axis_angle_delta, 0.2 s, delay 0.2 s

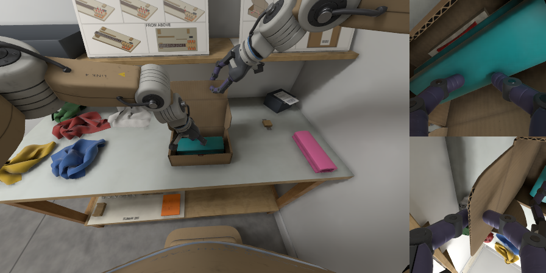R 537 -55 1081, 46 50 -73, -85 0 -53, 9, tips 0 -13 146, 0 13 147. L 462 9 875, 29 -26 -92, 58 82 -5, 29, tips 0 23 146, 0 -23 147. Base. Head -3 49. Camera 104 -5 1311, 66 -3 -75, -5 -100 0

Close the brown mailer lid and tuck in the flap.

right position: -0.3 -0.1 0.0; rotation: -0.02 -1.00 0.00 1.2; gripper: 0.0; thumb: 0.0 0.6 -0.2; index: 0.0 -0.9 -0.3
left position: -0.1 0.1 -0.5; rotation: -0.18 0.98 0.03 0.6; gripper: 3.6; thumb: 0.0 0.7 0.2; index: 0.0 0.0 0.0
base: 0.0 0.0 0.0
